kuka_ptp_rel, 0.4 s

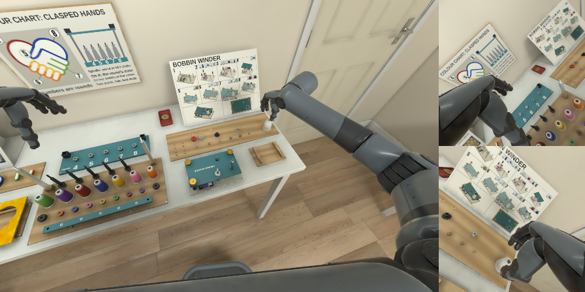R joints 40 51 -41 86 50 -56 23, 693 -269 125, -1 0 -100, 98 22 -1, 46, tips 17 16 124, 26 78 125, 6 78 125, -13 40 67. L joints 3 58 22 131 59 -96 24, 479 400 324, 0 1 -100, -100 -1 0, 96, tips 17 13 122, 29 -106 123, 6 -107 125, -18 -107 121. Torso joints 703. Base. Head -5 52. Camera 125 -7 645, 61 -5 -79, -9 -100 0

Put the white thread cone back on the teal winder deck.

R: PTP_REL {A1 1.36, A2 -4.21, A3 -1.53, A4 -11.45, A5 1.93, A6 5.88, A7 -6.68}
R: GRIP(46.1)
L: PTP_REL {A1 -0.12, A2 -0.06, A3 0.18, A4 0.17, A5 0.03, A6 -0.06, A7 0.00}
